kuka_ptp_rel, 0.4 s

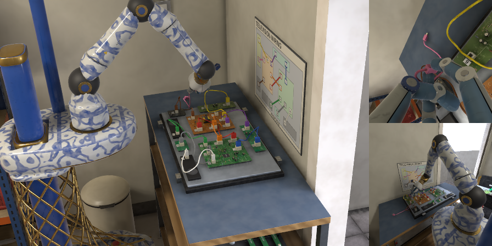R joints -1 38 -8 109 66 64 38, 506 154 136, 1 77 -64, -1 -64 -77, 19, tips 0 28 102, 12 2 148, -11 2 148. Torso joints 590. Base. Camera 107 -1742 1053, 15 86 -49, 98 -21 -6

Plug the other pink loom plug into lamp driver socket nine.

PTP_REL {A1 1.92, A2 5.42, A3 0.17, A4 -1.70, A5 2.32, A6 1.16, A7 -4.97}
GRIP(4.0)
